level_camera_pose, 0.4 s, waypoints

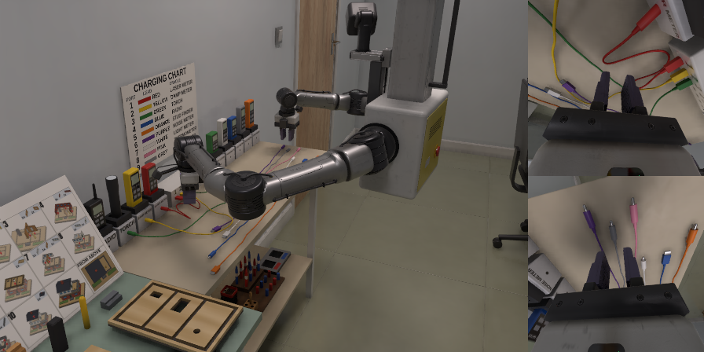R 99 691 1965, 4 100 8, 91 0 -41, 25. L -241 695 1384, -5 100 1, -21 -2 98, 22. Base. Camera 768, 0 41 91, 100 0 0
R525673741504600508591500459025 L440674596495600501479498598022 B500500500

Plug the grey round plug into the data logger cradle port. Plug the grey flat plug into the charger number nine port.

R524674742 L463674625498600500438499578022
